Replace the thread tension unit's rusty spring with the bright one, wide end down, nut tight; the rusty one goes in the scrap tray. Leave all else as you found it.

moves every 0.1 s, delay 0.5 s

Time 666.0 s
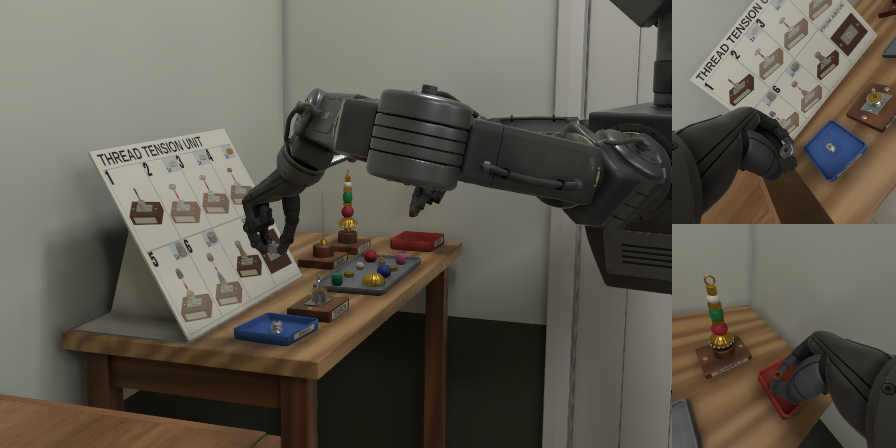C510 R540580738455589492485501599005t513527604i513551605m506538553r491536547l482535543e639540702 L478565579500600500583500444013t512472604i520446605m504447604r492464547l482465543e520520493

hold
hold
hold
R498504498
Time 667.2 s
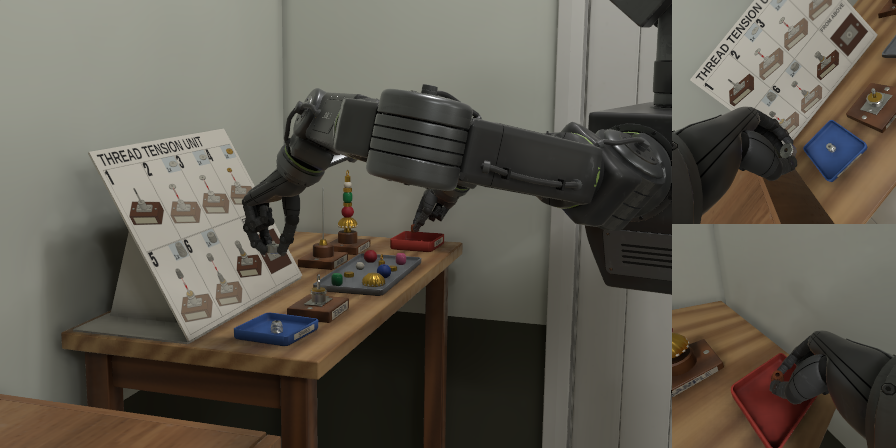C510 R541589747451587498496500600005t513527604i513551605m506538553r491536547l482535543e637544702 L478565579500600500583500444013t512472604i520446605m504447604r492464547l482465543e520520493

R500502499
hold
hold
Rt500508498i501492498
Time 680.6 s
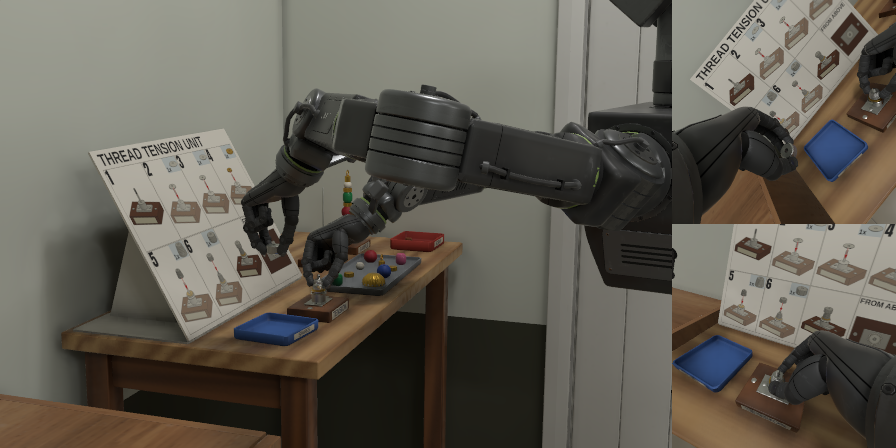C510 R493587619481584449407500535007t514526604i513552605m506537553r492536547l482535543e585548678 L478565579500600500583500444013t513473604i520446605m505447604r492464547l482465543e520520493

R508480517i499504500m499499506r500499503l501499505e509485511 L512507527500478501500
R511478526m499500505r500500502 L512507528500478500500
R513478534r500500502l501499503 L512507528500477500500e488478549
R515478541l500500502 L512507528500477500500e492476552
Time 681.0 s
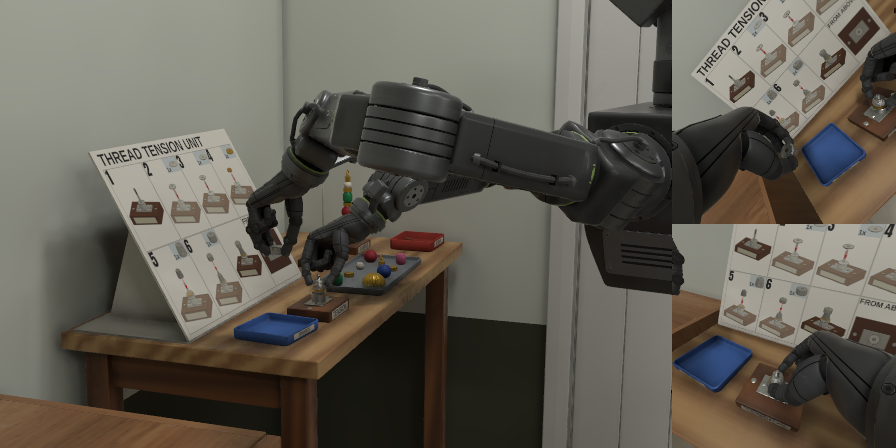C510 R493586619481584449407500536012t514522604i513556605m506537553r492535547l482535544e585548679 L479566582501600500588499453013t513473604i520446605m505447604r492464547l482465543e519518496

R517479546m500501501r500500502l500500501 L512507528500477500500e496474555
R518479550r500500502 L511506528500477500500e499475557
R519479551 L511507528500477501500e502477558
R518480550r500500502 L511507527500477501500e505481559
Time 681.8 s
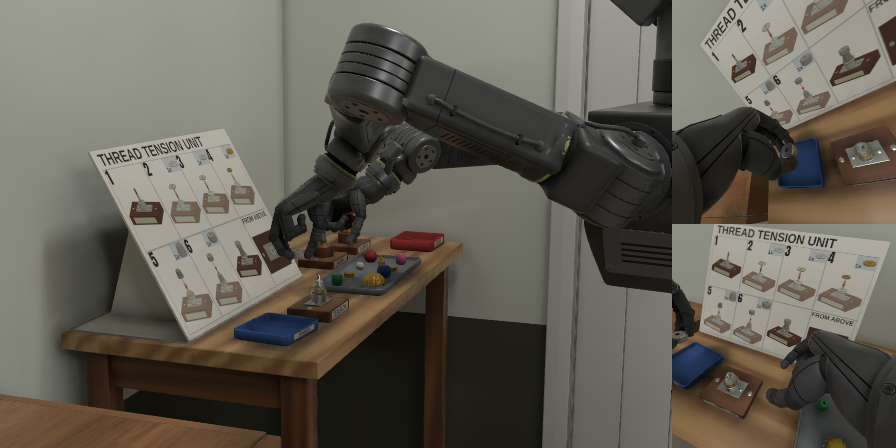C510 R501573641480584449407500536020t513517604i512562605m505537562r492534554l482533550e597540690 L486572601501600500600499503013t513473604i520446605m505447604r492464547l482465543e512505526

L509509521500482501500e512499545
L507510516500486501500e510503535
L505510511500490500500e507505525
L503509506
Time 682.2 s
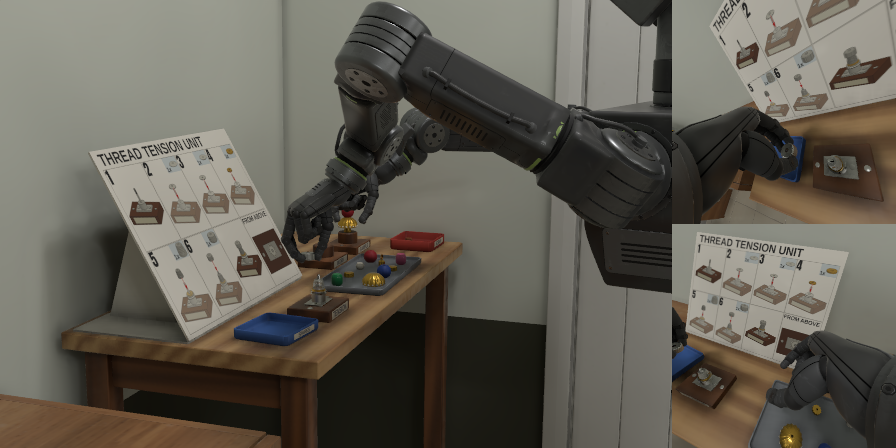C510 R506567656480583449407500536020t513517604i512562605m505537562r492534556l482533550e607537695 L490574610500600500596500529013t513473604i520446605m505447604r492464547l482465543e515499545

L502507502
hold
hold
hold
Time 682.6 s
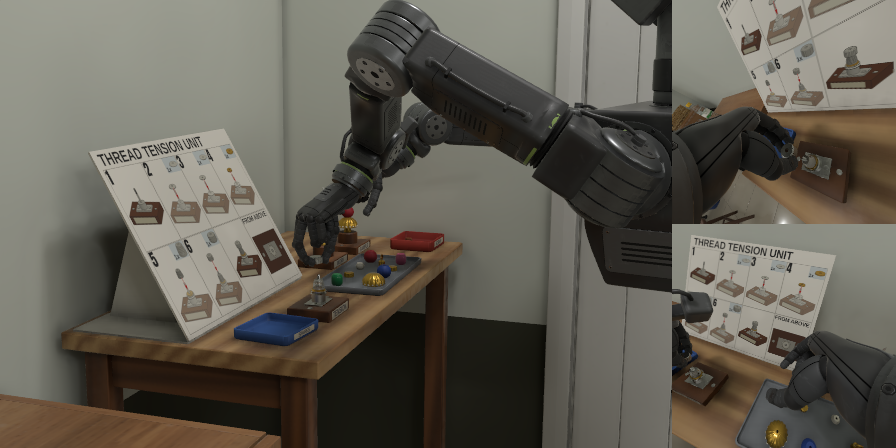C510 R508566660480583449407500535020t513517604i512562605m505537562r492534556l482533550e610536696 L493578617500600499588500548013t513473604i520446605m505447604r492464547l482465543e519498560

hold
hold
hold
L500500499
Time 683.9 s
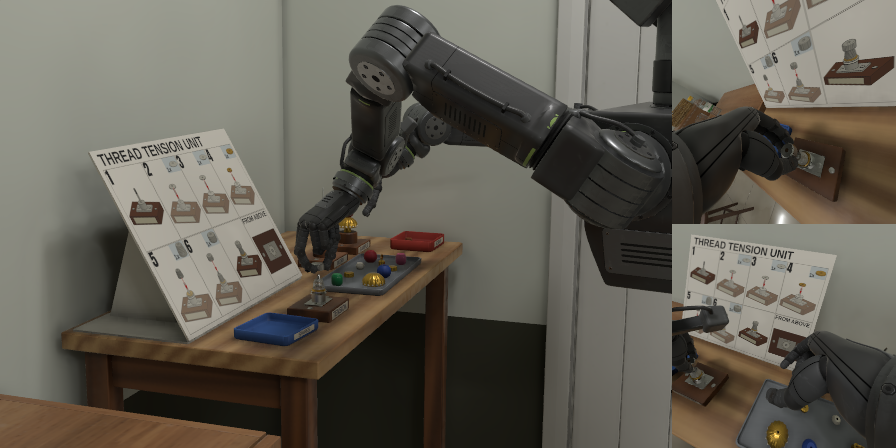C510 R507566660480584449407500535020t513517604i512562605m505537562r492534556l482533550e610536696 L493580618500600500586500551013t513473604i520446605m505447604r492464547l482465543e519499563

L502504499
L502506500
L501506499
L501505499
L501503499501508500500
L500502499501522500500
L500500499501535500500e496492478
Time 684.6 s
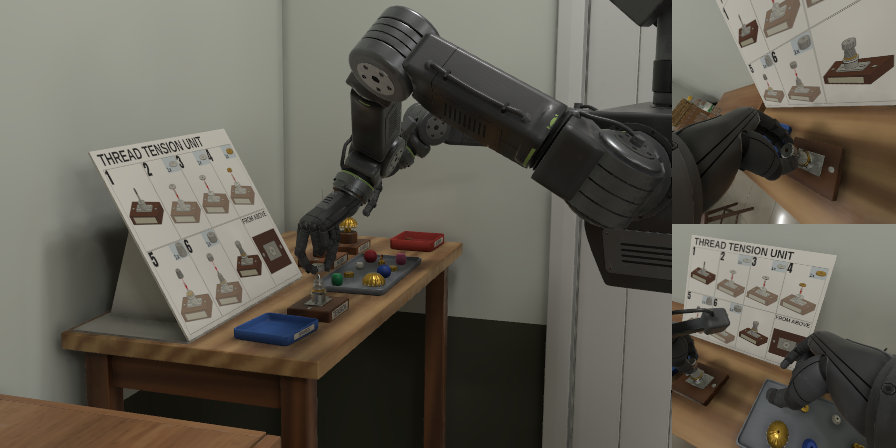C510 R507566660480584449407500535020t513517604i512562605m505537562r492534556l482533550e610536696 L493581618500600500586500551013t513473604i520446605m505447604r492464547l482465543e519500564

L500499499500543500500
L501500499500546500500e486505461
L501500499500547500500e479520451
L501500499501547500500e476532445
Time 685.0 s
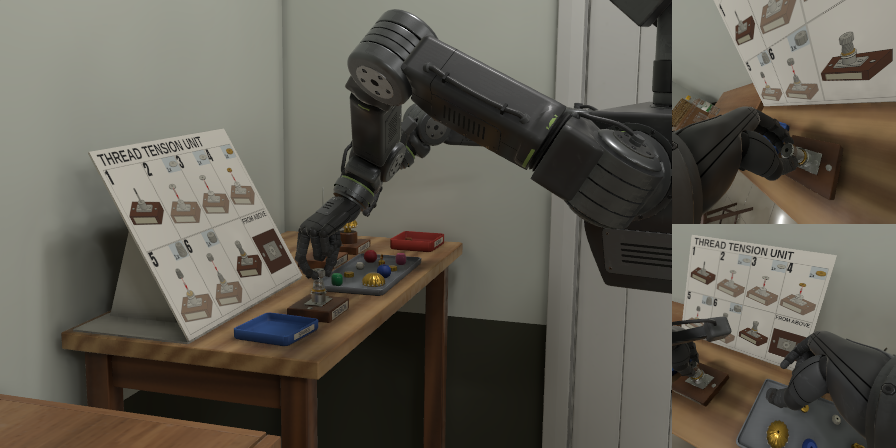C510 R507566660480584449407500535020t513517604i512562605m505537562r492534556l482533550e610536696 L493583618500600500587500549013t513473604i520446605m505447604r492464547l482465543e519501564

L501499499501547500500e479537445
L501499499501547500500
L501499500501547500500
L501499500501547501500e495523464
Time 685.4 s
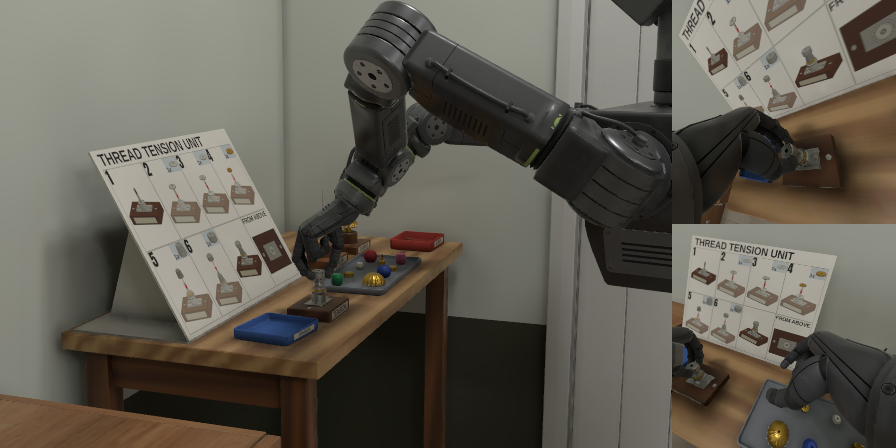C510 R508565660480583449406500535020t513517604i512562605m505537562r492534556l482533550e610536696 L493583618500600500600500507013t513473604i520446605m505447604r492464547l482465543e517499555

L501499500501547500500
L501499499500547500500
L501499499501547500500
L501499500501547501500
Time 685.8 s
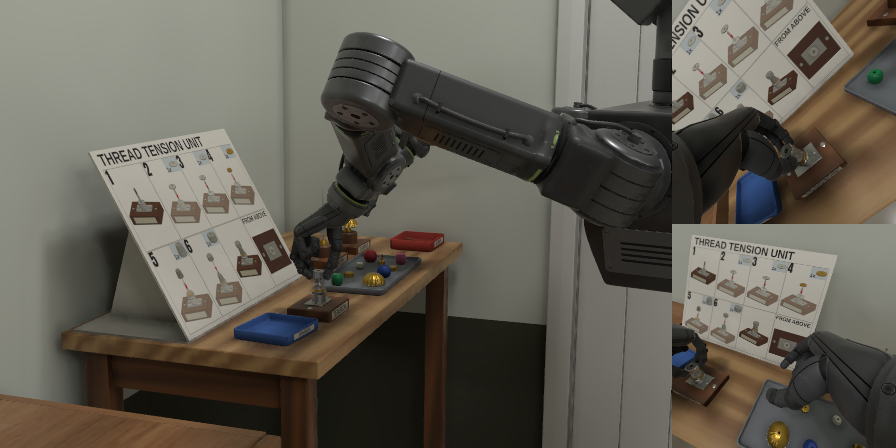C510 R507566660481584449407500535020t513517604i512562605m505537562r492534556l482533550e610536696 L493583618501600499589499455013t512473604i520446605m505447604r492464547l482465543e509509537

L501499500501546501500
L501499500497549500500
L502499502490553501500
L504499503484558504500
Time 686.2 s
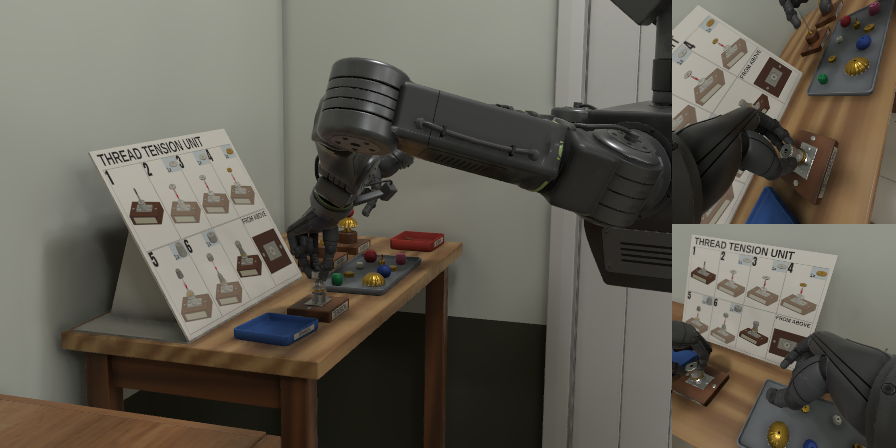C510 R507566660481584449407500535020t513517604i512562605m505537562r492534556l482533550e610536696 L493583618501600499553499415013t512473604i520446605m505447604r492464547l482465543e508514526

L505499503481561507500e497501554
L505499501484561508500e500496553
L505499499490561507500t503483494e503492546
L504499497496561504500e505489540
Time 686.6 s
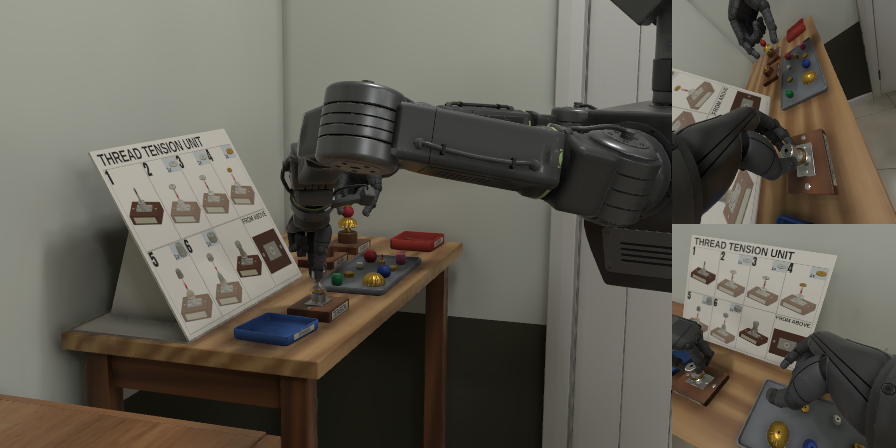C510 R507566660480584449407500536020t513517604i512562605m505537562r492534556l482533550e610536696 L492583618500600498503498400013t512473604i520446605m505447604r492464547l482465543e507521524

L503499496499561502500t504481493i499507497m500505498e507485538
L503499496499561501500e512477540
L502500496499561501500t504482494i499505498m500504499e519466546
L501499496499551501500e521466542
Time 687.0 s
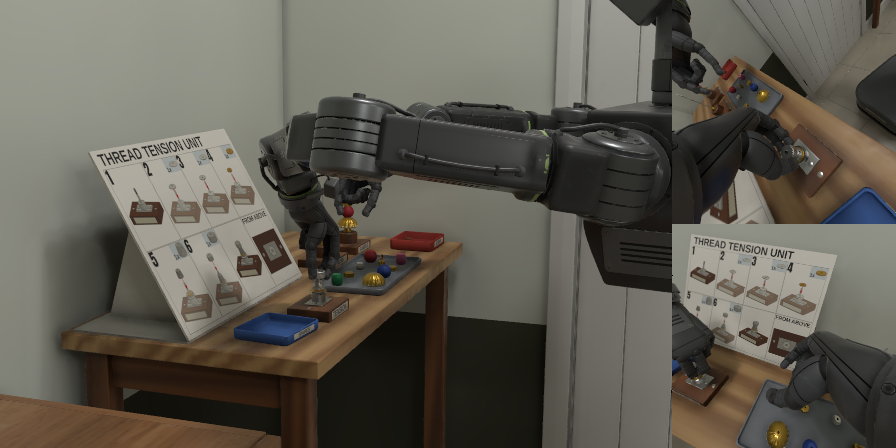C510 R507566660481584449407500536020t513517604i512562605m505537562r492534556l482533550e610536696 L493583618487598484441479422014t512474604i520447605m505448604r492464547l482465543e505524539

L500498497500532501500e516476529
L500498497t503480493m500502500
Lt502479492
L500499497499501502500
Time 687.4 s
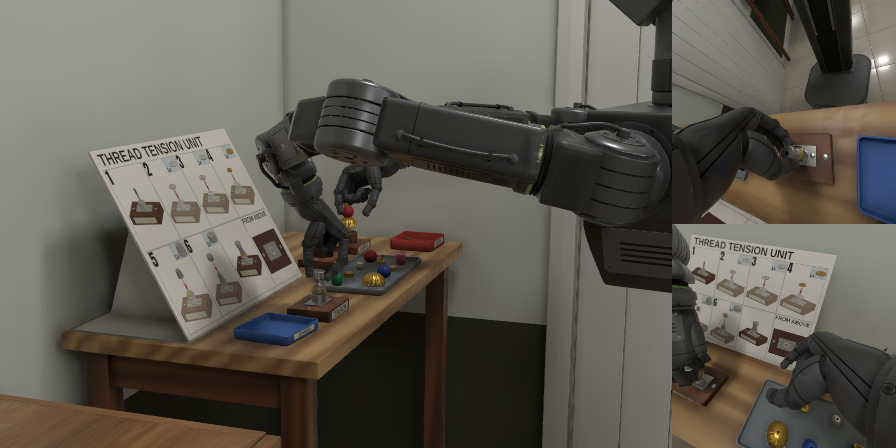C510 R507566660481584449407500536020t513517604i512562605m505537562r492534556l482533550e610536696 L493583618476597495406475478014t512475605i520448604m505449603r492464547l482465543e508519551

hold
L501499497t501485495i499504499m500502499
L501498497t500495499i500502500m500501500
L501498497500495501500t500501500i500499500m500499500
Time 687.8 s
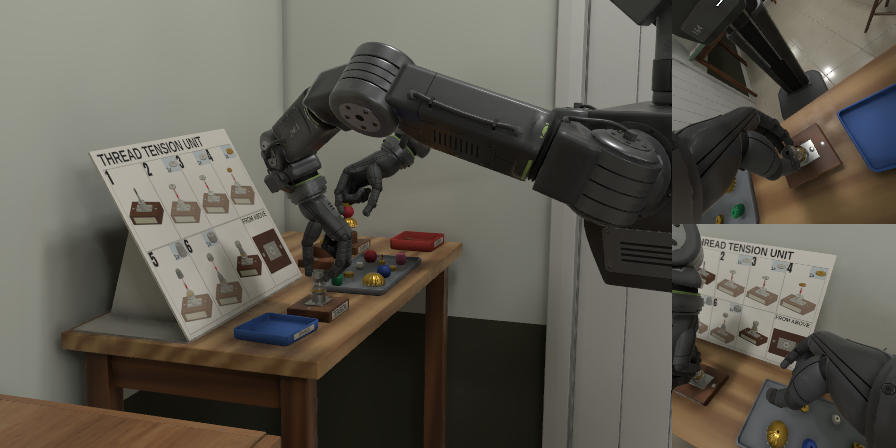C510 R507566660480583449407500535020t513517604i512562605m505537562r492534556l482533550e610536696 L493583618476597506405476521014t514476605i520448604m505450603r492464547l482465543e513510561

L501498498500475501500t500501500e493508486
L500498499500451502500t500501500i500498500m500498500e487514472
L499499500500433501500t501501500i500497500m500497500e485517463
L498499500500425501500t501501499m500497500e487515459
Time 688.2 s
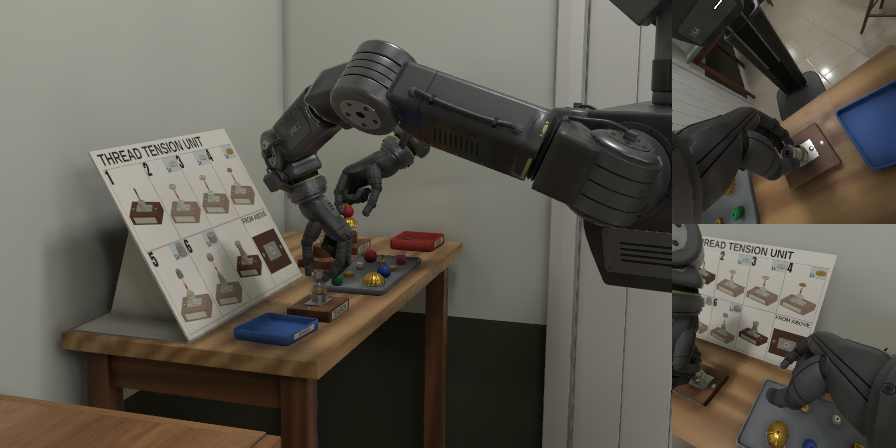C510 R507566660481584449407500535020t513517604i512562605m505537562r492534556l482533550e610536696 L493583618476597506406475522014t514475605i520447604m505449604r492464547l482465543e513510561

L498499501500422500500i500499500e490513460
L498499501501421500500i500501500
L498499501501421500500t500501500e500493471
L498499501502422500500e502490476
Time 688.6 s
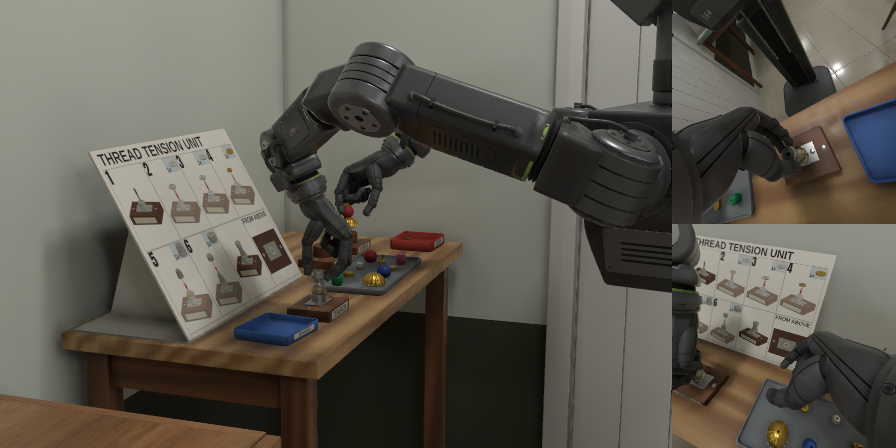C510 R508566660480583449407500535020t513517604i512562605m505537562r492534556l482533550e610536696 L493583618474597500403474501019t513478605i520446604m505448604r492464547l482465543e512511557

L498499500502422501500e502492481
L498499499502422501500e501496487
L498498499502422501500e502494497
L498498499501422501500e501497505
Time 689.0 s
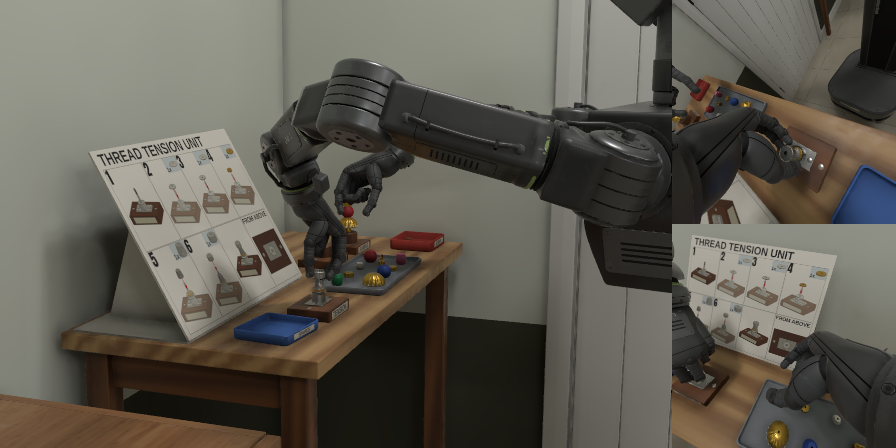C510 R507566660480584449407500535020t513517604i512562605m505537562r492534556l482533550e610536696 L493583618483596479437473427022t514479604i520444604m505444604r492464547l482465543e508515545

L499499498501422501500i499502499m500502499
L499499498501422501500e505489523
L499499497501422501500
L500499496500422501500i500502500m500501500e510484537
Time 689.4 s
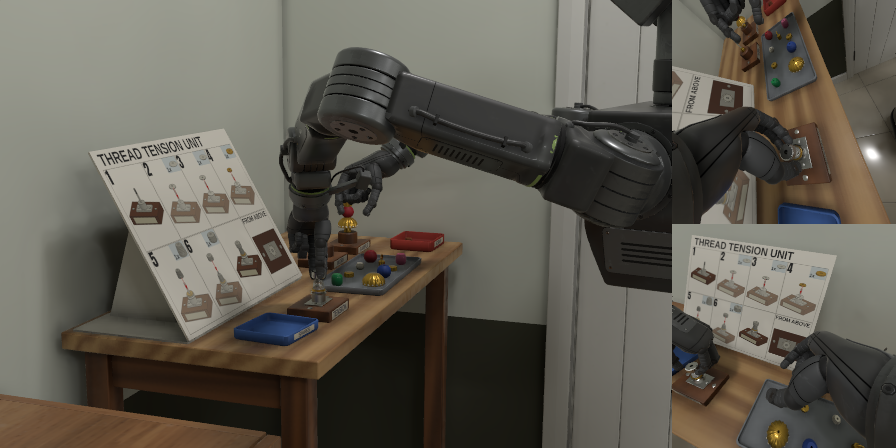C510 R507565660480583449407500535020t513517604i512562605m505537562r492534556l482533550e610536696 L493583618505596473517472405023t514480604i520444605m505444604r492464547l482465543e508512538

L501499496500422501500i500502500e511487540
L502499497499426501500e515485542
L502499498499446501500m500499500
hold
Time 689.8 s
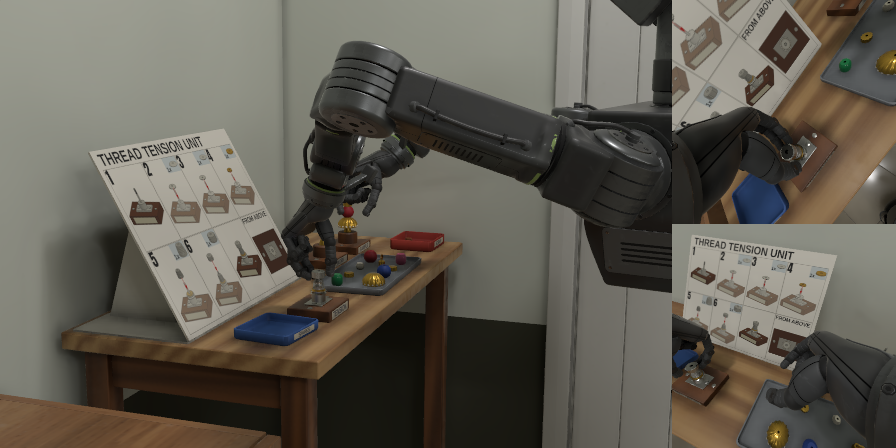C510 R507566660481584449407500535020t513517604i512562605m505537562r492534556l482533550e610536696 L493583618524596487585473454023t514480604i520445604m505445603r492464547l482465543e509509540

hold
hold
hold
L501499499
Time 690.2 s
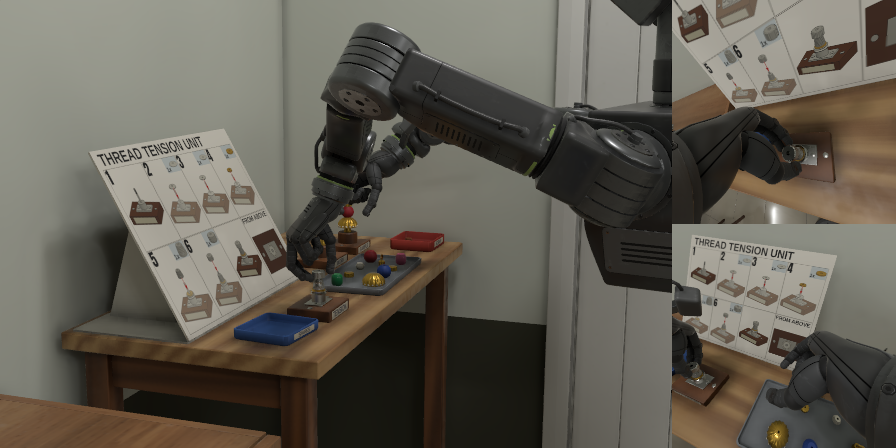C510 R507566660481584449407500535020t513517604i512562605m505537562r492534556l482533550e610536696 L492583618525596510589473536022t514480604i520446604m505446603r492464547l482465543e513504552

Lt499495500i500497501m500501502r500502508l500502507
hold
Lt499495500i500497501m500502501
L501499499t499499500i500499500m500499500
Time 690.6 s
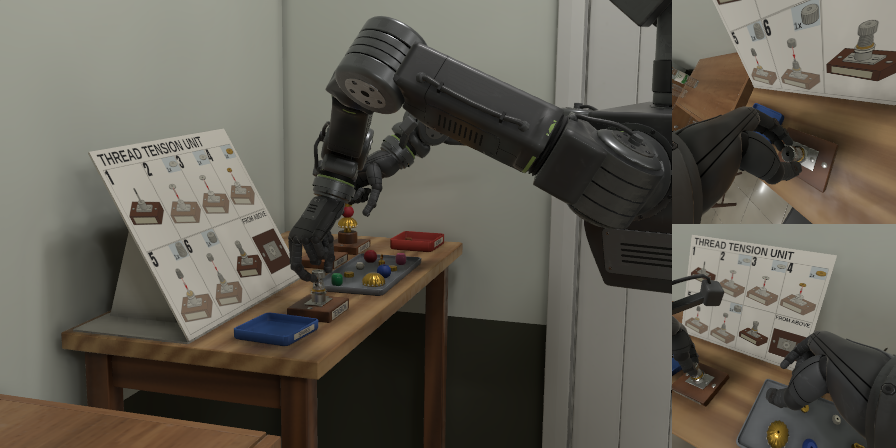C510 R507566660480584449407500535020t513517604i512562605m505537562r492534556l482533550e610536696 L492583618521597515577474558022t514480604i520446604m505445603r492464547l482465543e515503556

L500499500500513500500t500493498i500503499m500502499r500500499l501500500e500498498
L500499500500537500500t501486495i499507498m500505497r500500498l501500498
L500500501500558500500t501481494i499509498m500508497
L500499501500571500500t501483494r500500498l501500498e487514464
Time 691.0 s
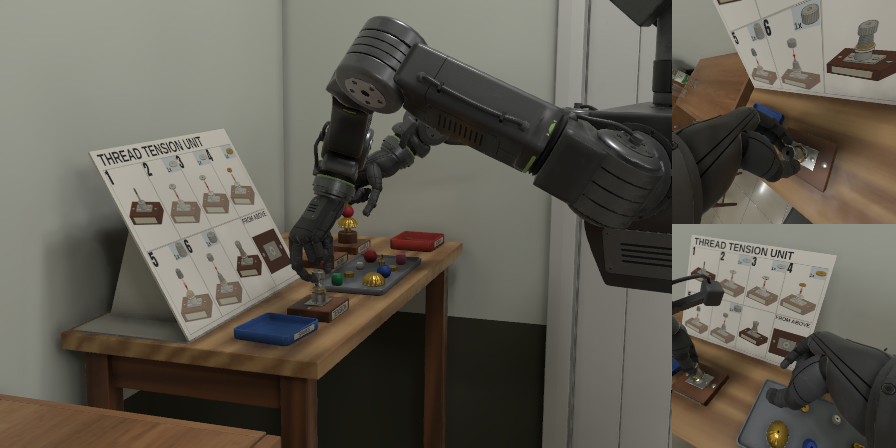C510 R507566660480584449407500536020t513517604i512562605m505537562r492534556l482533550e610536696 L493583618521597515577474558020t513477605i520444605m505445605r492466554l482467549e515503556

L500499502501576500500r500500498l501500498e483526459
L501499502501578500500i499508498m500508497r500500498
L501500502501578500500r500500498l500500498
L502500502501578500500r500500498l500500498
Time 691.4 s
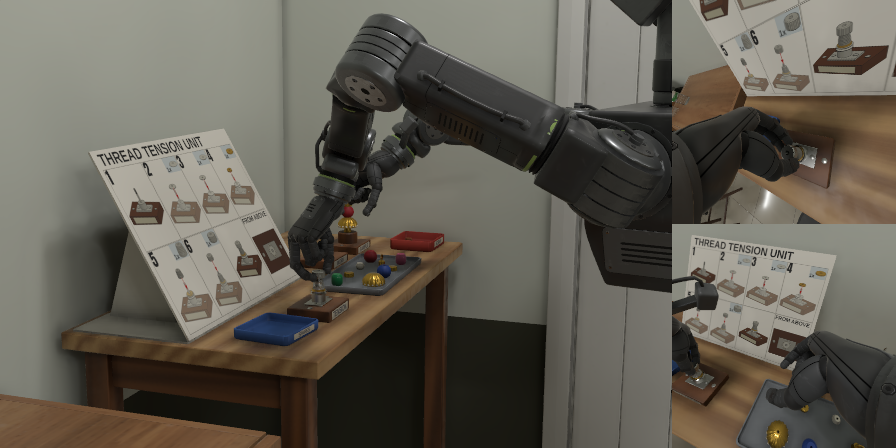C510 R508566660480583449407500535020t513517604i512562605m505537562r492534556l482533550e610536696 L493583618524597510588474539016t514474604i520446604m505446604r492466554l482467549e515502555

L503499501501578500500
L503499501501578500500r500500498l500500498
L504500500501578500500e493529501
L504500500501578500500e495525509
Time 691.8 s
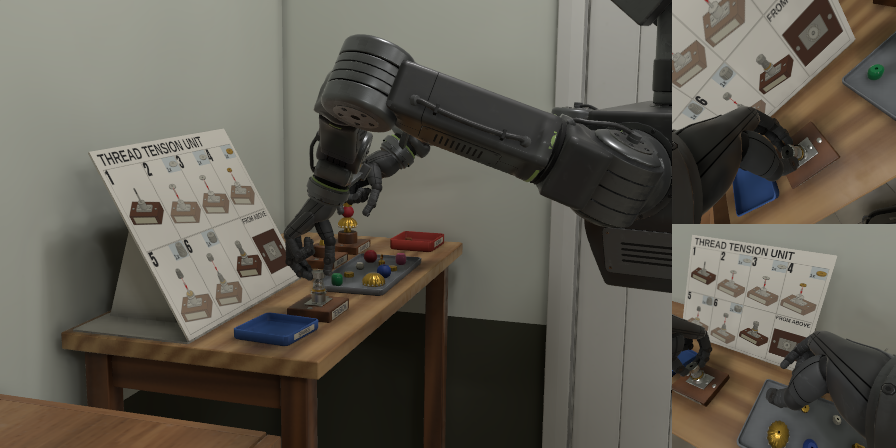C510 R507566660481584449406500535020t513517604i512562605m505537562r492534556l482533550e610536696 L493583618524596488587473459015t514474604i520446605m505446604r492466552l483467547e510508543

L504500499501578500500r500499499l500499499e496521519
L504500498501578500500e498516525
L504500498501578499500e501504534
L504500497500578499500e506488540
